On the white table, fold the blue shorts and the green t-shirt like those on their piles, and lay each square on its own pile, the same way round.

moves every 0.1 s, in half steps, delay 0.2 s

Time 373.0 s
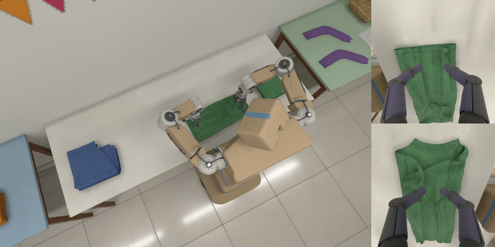C571 R584855407500600500541500409029t500477646i500522646e630762419 L508854373500600500459500591048t500533646i500468647e473759341

R495500509500530500500 L507500517500532500500
R496500510500530500500e496502499 L505500515500532500500
R495502509502530501500e494490498 L507502514500532500500
R495502509502530501500e488488495 L507502514502532501500
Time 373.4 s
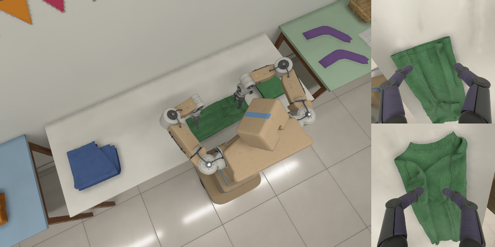C571 R583856409500600500520500402039t500472646i500528646e630763419 L509855377500600500481500598089t500553646i500448647e476759344

R495500509500530500500e490500496 L505502515502532501500
R495500509500530500500 L507502517500532500500
R498502509500530500500 L507504514500532500500
R495500509500530500500 L508500515501532498500
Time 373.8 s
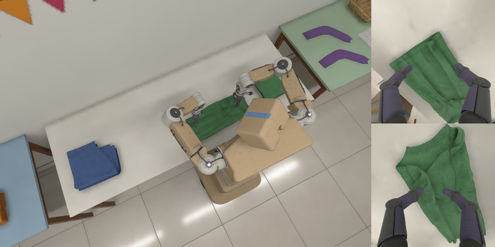C571 R581857411500600500498500400040t500472646i500528646e628762418 L510856380499600500505500600089t500553646i500447647e479759346

R495502509500530500500 L507500514501530498500
R495500509500530500500 L505502515500530500500
R495500509502530501500 L507502517500532500500
R495500509502530501500 L508502515500532500500
